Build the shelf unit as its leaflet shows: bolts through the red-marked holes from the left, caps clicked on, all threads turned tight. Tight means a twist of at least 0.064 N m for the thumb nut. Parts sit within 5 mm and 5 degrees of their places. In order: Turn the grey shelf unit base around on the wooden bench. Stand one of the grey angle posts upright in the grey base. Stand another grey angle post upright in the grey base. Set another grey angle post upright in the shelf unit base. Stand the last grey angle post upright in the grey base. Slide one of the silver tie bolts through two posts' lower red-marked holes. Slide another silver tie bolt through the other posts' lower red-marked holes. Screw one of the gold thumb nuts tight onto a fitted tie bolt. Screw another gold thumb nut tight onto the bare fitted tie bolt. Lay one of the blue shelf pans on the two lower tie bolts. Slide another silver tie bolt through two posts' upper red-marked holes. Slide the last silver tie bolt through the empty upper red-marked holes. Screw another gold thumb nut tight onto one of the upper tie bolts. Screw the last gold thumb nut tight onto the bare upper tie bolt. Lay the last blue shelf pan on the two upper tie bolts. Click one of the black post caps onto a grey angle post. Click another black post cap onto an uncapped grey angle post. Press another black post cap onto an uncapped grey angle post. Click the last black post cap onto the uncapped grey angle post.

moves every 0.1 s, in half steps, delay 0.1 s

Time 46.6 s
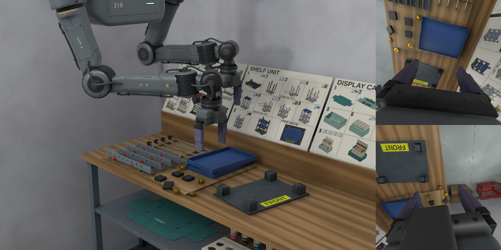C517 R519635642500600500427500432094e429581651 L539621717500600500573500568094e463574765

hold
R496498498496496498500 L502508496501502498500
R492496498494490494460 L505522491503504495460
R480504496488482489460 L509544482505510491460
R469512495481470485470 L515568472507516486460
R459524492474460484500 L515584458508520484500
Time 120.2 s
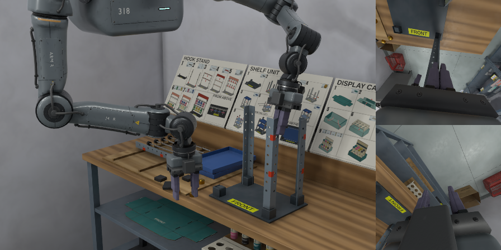C517 R498657590502600497407500464048e410585580 L569617616481597484563500423007e582529697

L500490500
L502478501
L500472500
L501468498
L502470501
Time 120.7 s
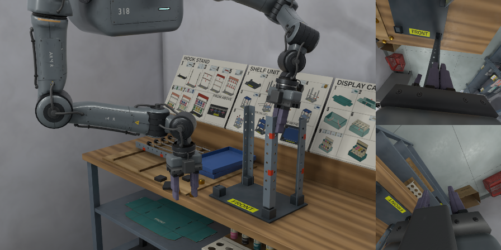C517 R498657590502600497407500464048e410585580 L568613616481597484563500423007e582526697

L500478500
L498496499
L500512500
L500512500
L500504500
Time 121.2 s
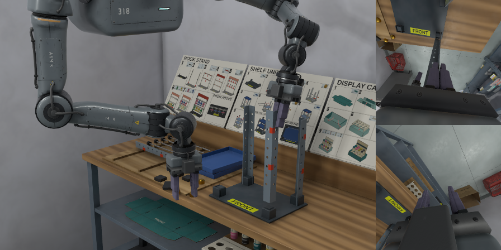C517 R498657590502600497407500464048e410585580 L568612616481597484563500423007e583526697

hold
hold
hold
L500510500
L499518502500498500500
L499520502
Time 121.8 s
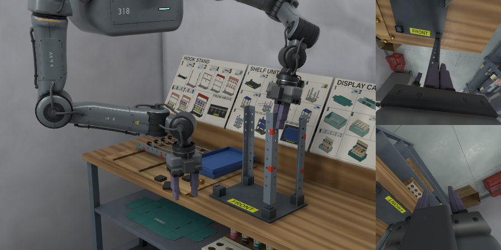C517 R498657590502600497407500464048e410585580 L569613616481597484563500423007e582526697

L500518500
L501516498
L501514498
L500508500
hold
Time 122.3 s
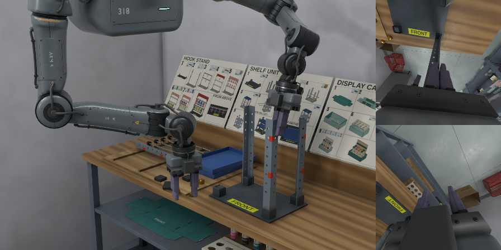C517 R498657590502600497407500464048e410585580 L568618616481597484564500423007e581529697

hold
L500500500
L500502500
L500512500
L500524500
L500528500
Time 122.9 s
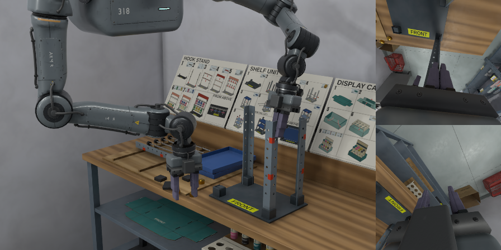C517 R498657590502600497407500464048e410585580 L568619616481597484564500423007e581530697

L500526500
L500516500
hold
hold
hold
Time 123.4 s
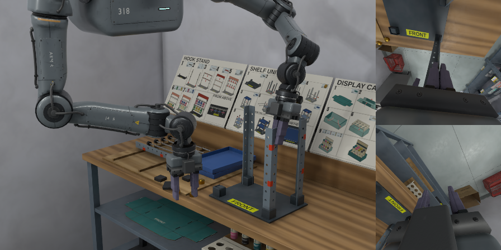C517 R498657590502600497407500464048e410585580 L568624616481597484564500423007e580533696

L500502500500500500515
hold
hold
hold
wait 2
L500492500
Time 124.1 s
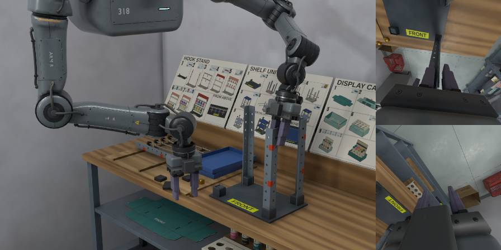C517 R498657590502600497407500464048e410585580 L568625616481597484564500423022e580533696

L500478500
L502458501
L502438501
L500436500
L500450500
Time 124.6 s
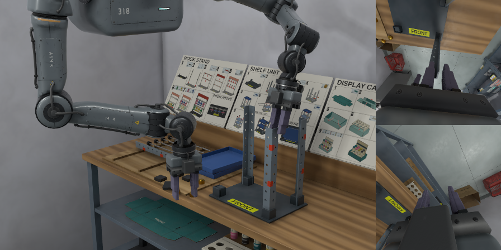C517 R498657590502600497407500464048e410585580 L568614616481597484564499423022e582528697

L498470499
hold
hold
hold
L501492498496506500500
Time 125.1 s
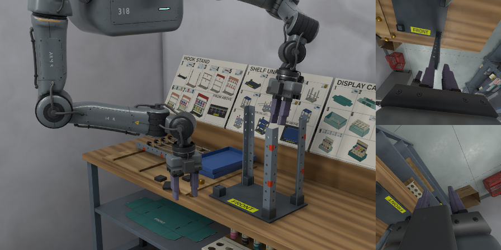C517 R498657590502600497407500464048e410585580 L568608616481597484564500423022e583524698

L502486496492516498510
L503482490487530495500
L505480482482540495500
L507484479480548494500
L508492477480552491500
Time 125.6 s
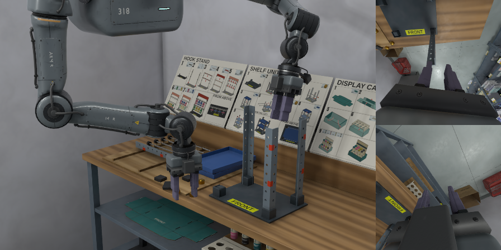C517 R498657590502600497407500464048e410585580 L569604613479595478542488410032e583520699

L505498478480550491500
L505502482480544494500
L505504487485532494500
L502504492491520495500
L500502496495510497500
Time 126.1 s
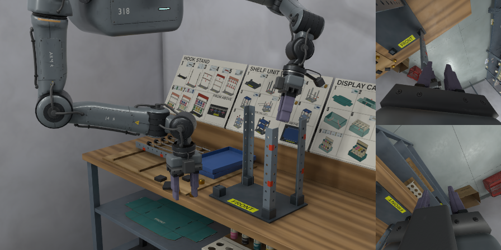C517 R498657590502600497407500464048e410585580 L571604608475593471503471404032e584520699

L501500498
hold
hold
B499500501
B496501506
B489503514
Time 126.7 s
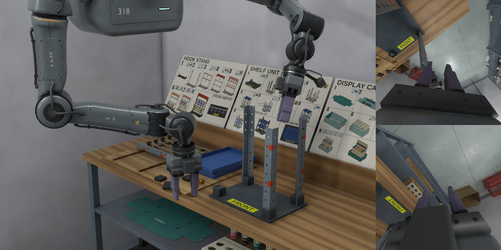C517 R498657590502600497407500463048e410585580 L571604608475592470501470405032e583520700

B480505525
B472507536
B466508545
B460509553
B454511560
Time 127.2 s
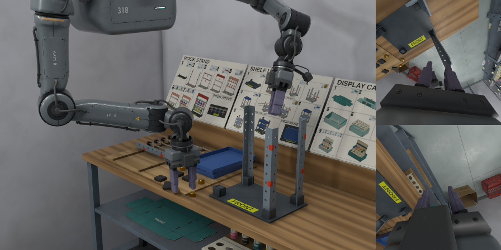C517 R496657606502600497411500453048e410585586 L567604632478592468511470405032e569520724

B449512566
B445512571
B443511575
B441511577
B440512577
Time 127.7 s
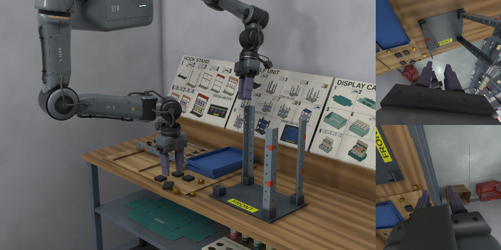C517 R485657642503600498427500432048e407585600 L547604685487592463535470411032e526520775

B441513576
B443512574
B446511571
B450510566
B455510559
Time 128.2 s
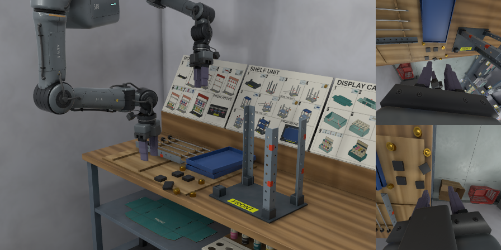C517 R460657680503600498451500413048e398585617 L505604740499592461561470427032e451520821

B461509552
B468508543
B475506534
B482505524
B490503513
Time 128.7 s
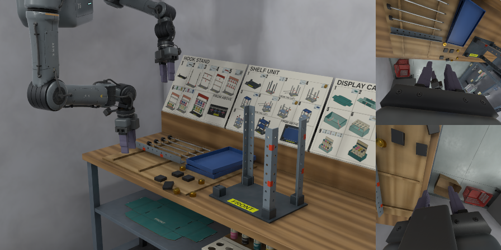C517 R443657696503600499466500406048e393585623 L478604763506592462572470438032e417520832

hold
hold
hold
hold
R500500500 L503502499499508497500
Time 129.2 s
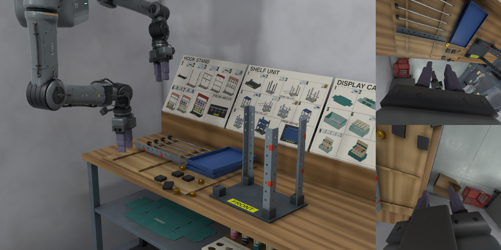C517 R441657698504600499468500405048e393585624 L474604765507592462573470439032e412520833

L505504498497518492500
L509510496495530484500
L509516496494540477500
L510522494494546472500
L509526496494548469500
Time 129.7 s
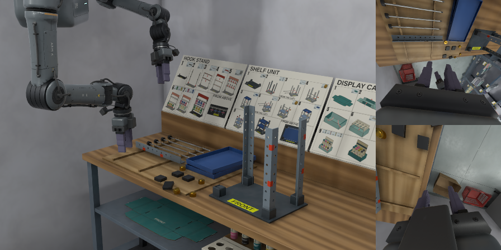C517 R441657698503600499468500405048e392585624 L475606765508590457555460426032e411521833

L505530496493548467500
L500534500493548462500
L499538502494546460500
L495542502495542459500
L489548503496540457500
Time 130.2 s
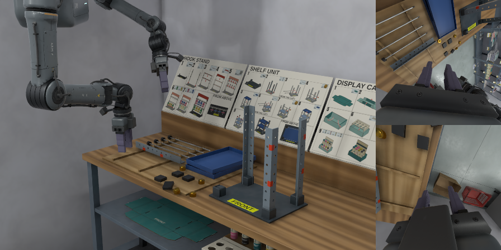C517 R441657698503600499468500405048e392585624 L476617764516582446495446416032e408522833

L485552508497540455500
L482554509498536452500
L476560508499532450500
L469564511500530448500
L466568514501526446500
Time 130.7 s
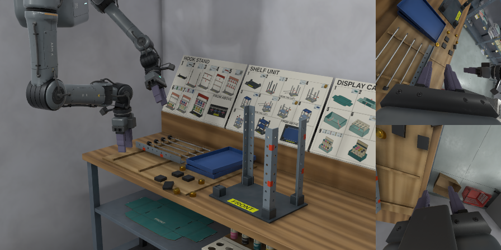C517 R441657698503600499468500405048e392585624 L472630766528572437449455426032e404526833

L459574517502520445500
L451578519501514442500
L445582523498506447500
L442584524494496456500
L448580522487488464500
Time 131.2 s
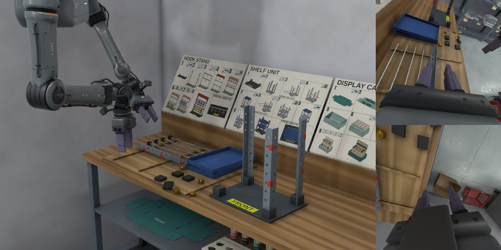C517 R441657698503600499468500405048e392585624 L460651771550552431423491437032e394542825

L455574517484486474500
L476560508490490488500
L496542500497496496500
L505522503
hold
